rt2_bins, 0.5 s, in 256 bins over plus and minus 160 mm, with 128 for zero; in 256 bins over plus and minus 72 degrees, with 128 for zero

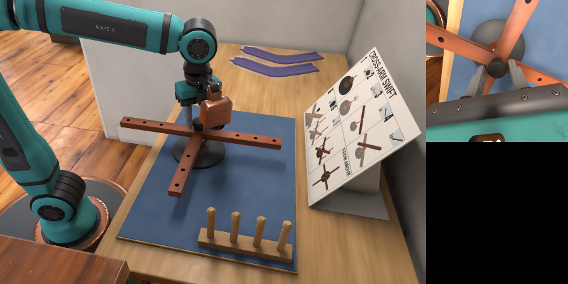R 522 50 122, -1 0 -100, 87 49 0, 43. Camera 597 -616 609, -4 77 -64, 100 7 2

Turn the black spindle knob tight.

0 128 128 128 128 127 233 155
